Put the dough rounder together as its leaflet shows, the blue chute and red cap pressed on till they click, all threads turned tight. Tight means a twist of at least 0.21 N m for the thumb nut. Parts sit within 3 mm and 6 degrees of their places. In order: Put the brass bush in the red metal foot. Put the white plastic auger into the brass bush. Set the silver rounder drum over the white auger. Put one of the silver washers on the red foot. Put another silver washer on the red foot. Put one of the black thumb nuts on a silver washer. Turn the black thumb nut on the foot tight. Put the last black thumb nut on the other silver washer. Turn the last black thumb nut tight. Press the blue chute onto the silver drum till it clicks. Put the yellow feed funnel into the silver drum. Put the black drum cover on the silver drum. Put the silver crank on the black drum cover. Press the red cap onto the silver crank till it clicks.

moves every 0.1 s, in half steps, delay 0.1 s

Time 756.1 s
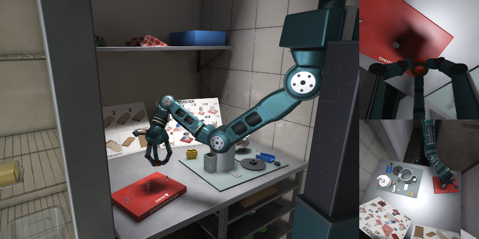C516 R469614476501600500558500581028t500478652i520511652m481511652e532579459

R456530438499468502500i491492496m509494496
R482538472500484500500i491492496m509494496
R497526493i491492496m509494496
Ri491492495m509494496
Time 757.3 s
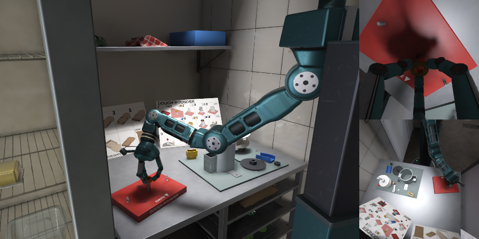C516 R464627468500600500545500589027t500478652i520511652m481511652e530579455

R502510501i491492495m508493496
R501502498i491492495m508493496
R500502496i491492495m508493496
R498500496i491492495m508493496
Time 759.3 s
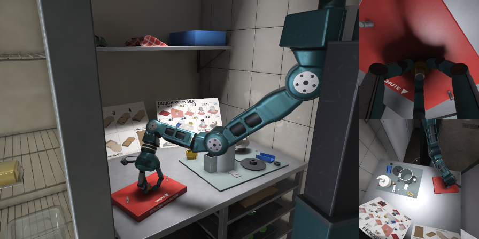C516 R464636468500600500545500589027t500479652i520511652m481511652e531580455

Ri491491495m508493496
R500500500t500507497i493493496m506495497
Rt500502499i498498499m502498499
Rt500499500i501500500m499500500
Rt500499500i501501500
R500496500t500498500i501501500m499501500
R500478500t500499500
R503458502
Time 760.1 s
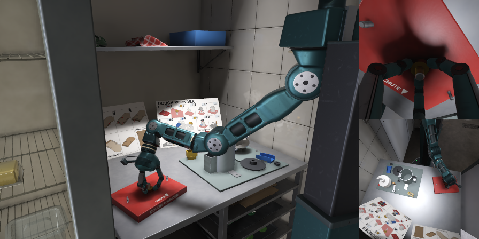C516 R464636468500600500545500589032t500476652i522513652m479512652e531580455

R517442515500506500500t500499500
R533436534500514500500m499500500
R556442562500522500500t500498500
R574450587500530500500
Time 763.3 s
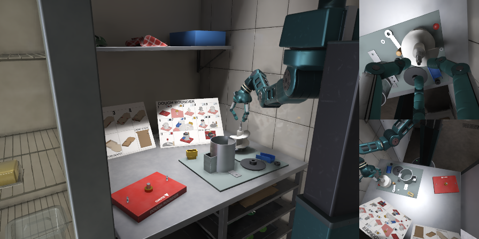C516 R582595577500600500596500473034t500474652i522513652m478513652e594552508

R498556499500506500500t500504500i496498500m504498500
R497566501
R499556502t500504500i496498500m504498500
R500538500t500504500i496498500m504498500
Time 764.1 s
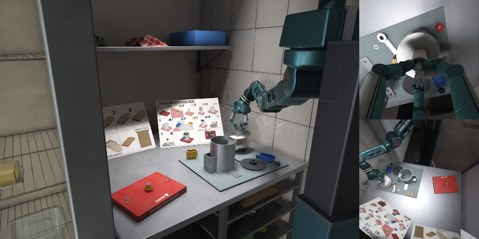C516 R582610577500600500596500470017t500483652i515508652m486508652e594556506

Rt500504500i501500500m504498500
Rt500500499i499499499m501499499
Rt500507496i488493493m510494493
Rt500513493i480488488m518490488
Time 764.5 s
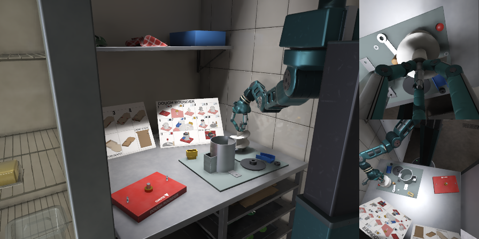C516 R582610577500600500595500470012t500485652i513508652m488507652e594556506

Rt500514493m518490489
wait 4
R500496500
hold
hold
R500494500
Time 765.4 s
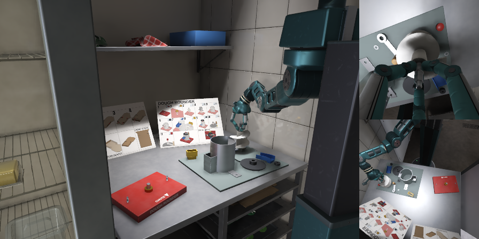C516 R582610577500600500595500470010t500486651i512507652m489506651e594556506

R500482500e500486500
R500466500e500472500
R500454500e500464500
R499454497t500515492i480488487m519489488e500466500
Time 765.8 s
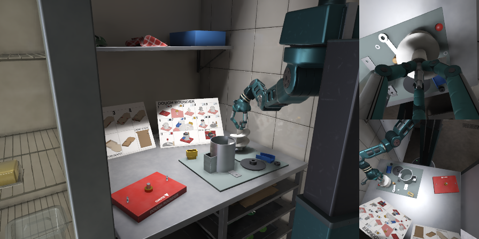C516 R582606577500600500595500470010t500486651i512507652m489506651e594552506

R499458497t500516491i479487485m520488486e501466498
R501462498t500517490i478486484m521488485e501462498
R500458500t500518490i476486483m522487484e500458500
R500458500t500519489i475485482m523486483e500460500
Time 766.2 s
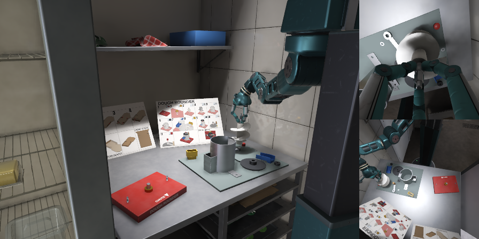C516 R582597577500600500595500470010t500486651i512507652m489506651e594544506

R500462500i475485482e500464500
R501466498i476485482e501466498
R500462500e501464498
R500462500e500464500
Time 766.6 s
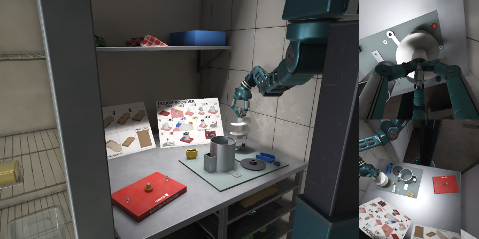C516 R582589577500600500595500470010t500486651i512507652m489506651e594536506

R498468499e500466500
R499480497e499472497
hold
hold
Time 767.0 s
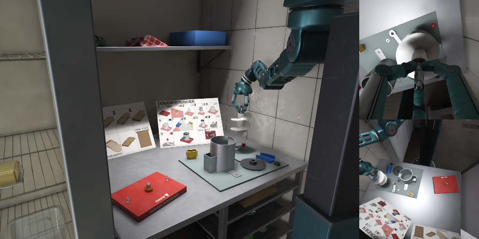C516 R582584577500600500595500470010t500486651i512507652m489506651e594530506

hold
hold
R500494500i476485482
R498478499i476485482
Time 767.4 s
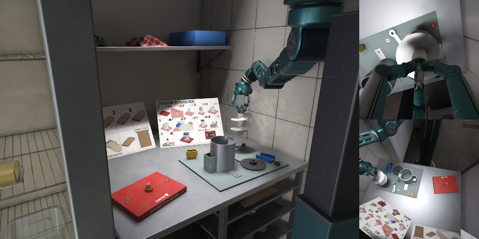C516 R582584577500600500595500470010t500486651i512507652m489506651e594530506

R494456494500498500500i476485482
R482434484i476485482
R467426470500496500500i476485482
R446434458500496500500i476485482
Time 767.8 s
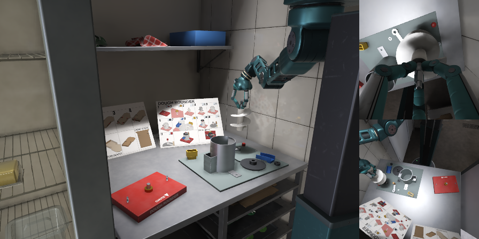C516 R580574575500600500596500471010t500486651i512507652m489506651e592532505

R427450446500496500500i476484482
R410470440500494500500i476484482
R400486441498494499500i476484482
R397498447497494501500i476484482
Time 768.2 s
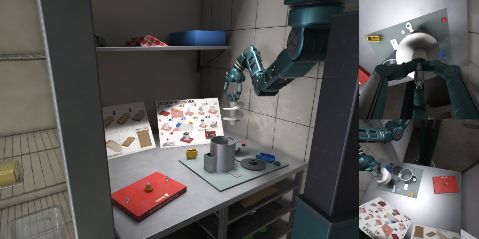C516 R563565563500600501597500475010t500486651i512507652m489506651e582541500

R396504448499494502500i476484482
R396508448500494500500i476484482
R397506447500494500500i476484482
R397504442499494502500i476484482
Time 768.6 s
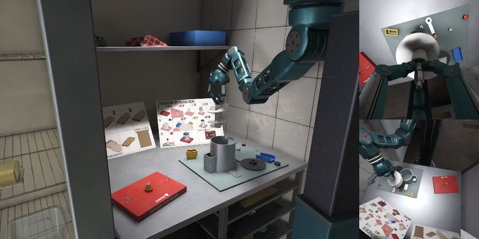C516 R541566552501600500598499479010t500486651i512507652m489506651e569546494

R399506439499494502500i476484482
R404506435500494500500i476484482
R407506429500494500500i476484482
R413504424i476484482
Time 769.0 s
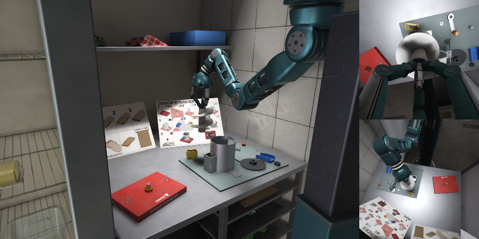C516 R519568538501600500599499483010t500486651i512507652m489506651e558550486

R416504419499496502500i476484482
R422504413499494502500i476484482
R427504409500494500500i476484482
R432504407500494500500i476484482
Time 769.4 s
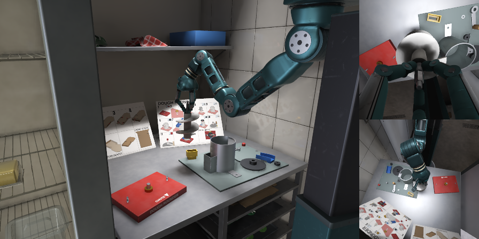C516 R501570520500600500599500487010t500486651i512507652m489506651e548554476

R434506404i476484482
R438506402499496502500i476484482
R439506400499494502500i476484482
R439506400500494500500i476484482
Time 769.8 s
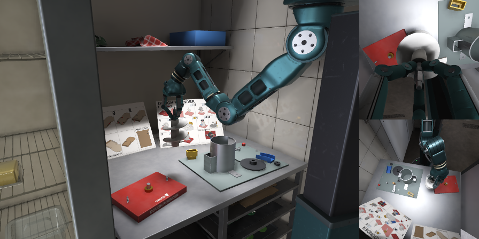C516 R487571500500600500600500491010t500486651i512507652m489506651e542558465

R439510400500494500500i476484482
R436518405500494500500i476484482
R435528411500494500500i476484482
R438548425499494502500i476484482
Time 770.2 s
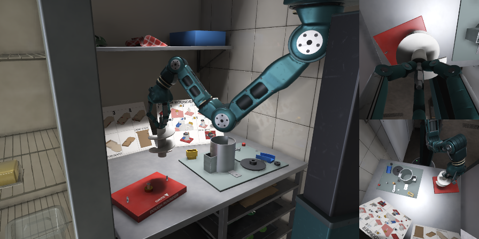C516 R474575479500600500600500495010t500486651i512507652m489506651e536559453

R445564441499496502500i477484482
R467566466i477484482
R487556487499498502500i477484482
R500532500i477484482
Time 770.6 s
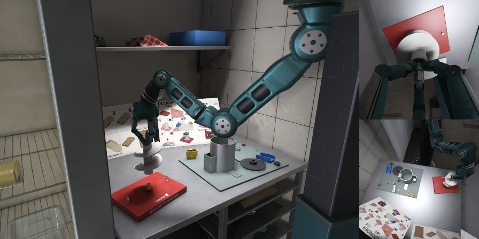C516 R464588468501600500600499498010t500486651i512507652m489506651e536562447

Ri477484483
Ri477483482
Ri477483483
R500500500i477483482
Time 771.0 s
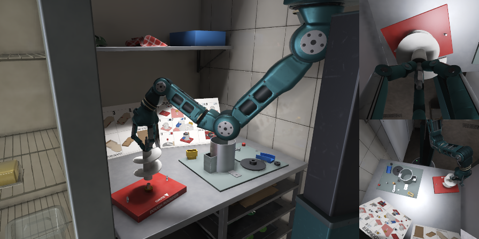C516 R464591468500600499600500499009t500486651i512507651m489506651e537562447

R500510500502502501500i477483483
R501520498502506501500i477483483
R501522498i477483483
R503520499i477483482
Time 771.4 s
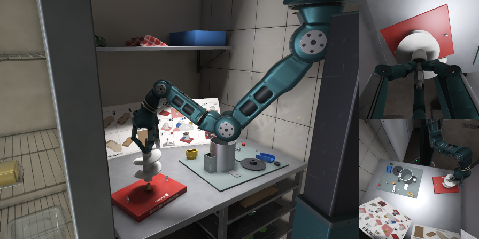C516 R464594468499600500600501496010t500486651i512507652m489506651e538564446

R502514501t501519489i477483482
R500508500t501519489i477483482
R500504500t501519489i477483483
R500504500t501519489i477483482
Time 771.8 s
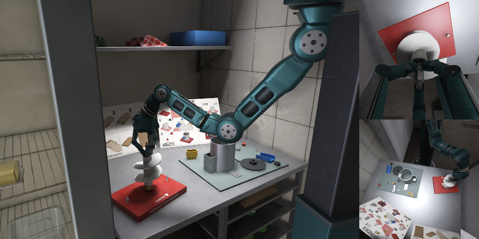C516 R464597468499600500600501496010t500486651i512507652m489506651e539565445

R502508501t501519489i477483482
R502512501t501519489i477483483
R500514500t501519489i477483483
R500514500t501519489i477483483
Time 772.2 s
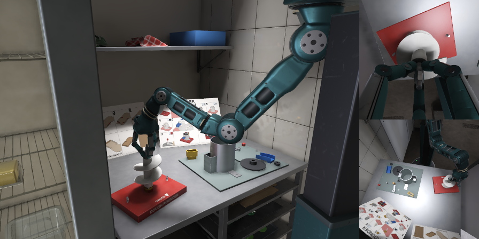C516 R464600468499600500600501496010t500486651i512507652m489506651e540565445

R501512498t501519489i477483483
R501506498t501519489i477483483
R500502500t501519489i477483483
Rt501519489i477483483
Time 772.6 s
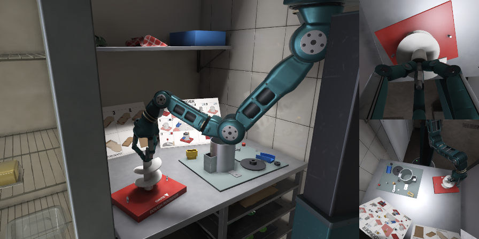C516 R464602468499600500600501496009t500486651i512507652m489506651e540565445

Rt501519489i477483483
Rt501519489i477483483
Rt501515492i482487488m518490489
Rt500505498i494495497m506496497
Rt500499500i501500500m499500500
Rt500499500
R500498500t500498499i501501499m499501499
R500490500t500498499i501501499m498501499
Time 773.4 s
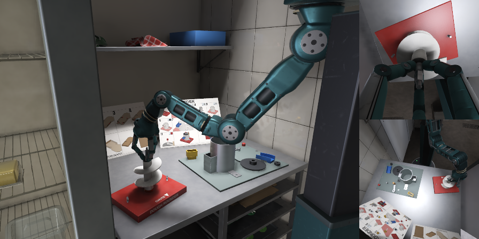C516 R464602468499600500600501496014t500484652i514508652m488507652e540565445

R500480500t500494500i505503500m494504500
R500472500t500488501i510506501m489506501
R500470500t500484501i514508501m485509501
R500468500t500482501i516509501m484509501
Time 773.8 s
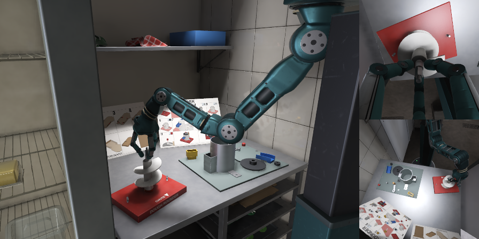C516 R464597468499600500600501496031t500475652i520512652m480512652e539564445

R500468500t500482500i516510500m483510500
R502468501t500482500i517510500m483510500
R503470502t500483500i516509500m484509500
R513470510t500483500i516509500m484509500
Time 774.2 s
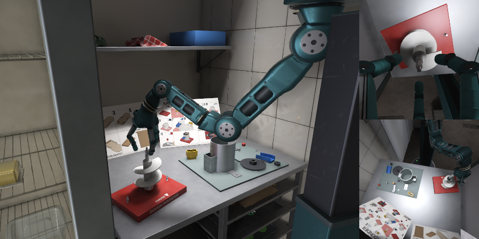C516 R464591468499600500600501496078t500451652i540523653m460523652e537563446

R528472519500498500500t500483500i516509500m484509500
R542480530t500482500i516509500m484509500
R553490537t500481500i516509500m484509500
R557496542501498498500i513507499m487507500
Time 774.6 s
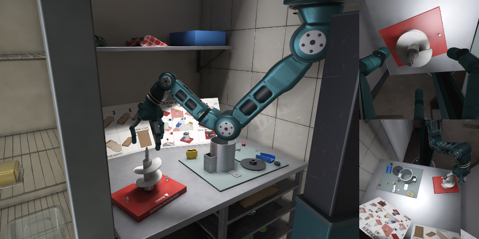C516 R471586473499600501600501497124t500428653i560535653m440535653e541564449

R558500543
R559504541498498499500
R559506541498498499500
R558506543
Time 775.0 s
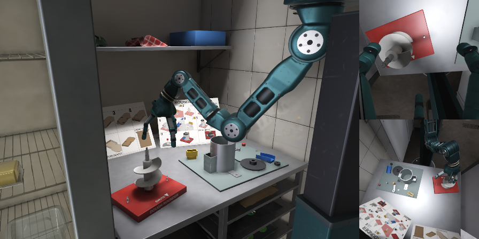C516 R483586482499600500600501498146t500418653i570540652m429541653e548567453

R558506543501498498500
R558508540
R558508540500498500500
R558508543500498500500
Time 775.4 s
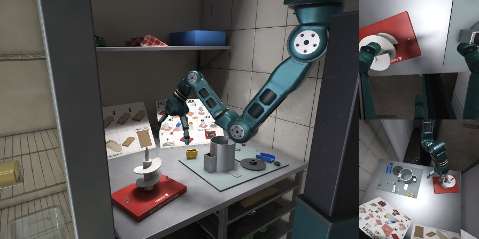C516 R496587490499600501600501500146t500418653i570540652m429541653e555570456

R558508543
R557508542501498498500
R558508540499496497500
R559508541
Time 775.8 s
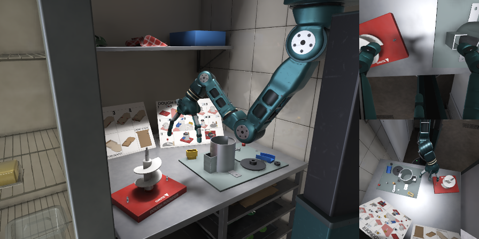C516 R508589500499600501600501501146t500418653i570540652m429541653e561571460

R558508543500498500500
R558508543500498500500
R559508541
R558506540500498500500
